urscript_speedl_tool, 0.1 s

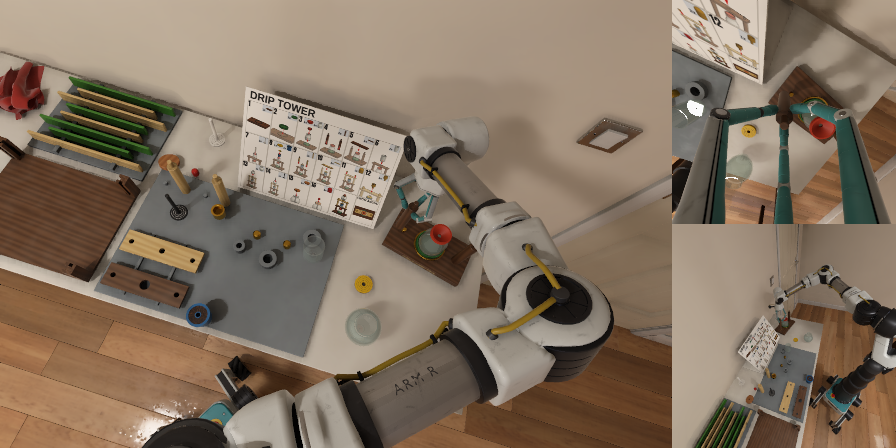R 280 823 384, -1 100 -1, 93 0 -36, 20, tips 0 -16 198, 15 8 199, -15 9 199. Base. Camera 1001, 10 92 37, 99 -10 0

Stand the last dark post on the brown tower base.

speedl(in_tool([0.005, 0.016, 0.006, 0.00, 0.00, 0.00]), a=5)
rq_move(247)
set_thumb([0.000, 0.000, 0.000])
set_index([0.000, 0.000, 0.000])
set_middle([0.000, 0.000, 0.000])
set_base([0.000, 0.000, 0.00])
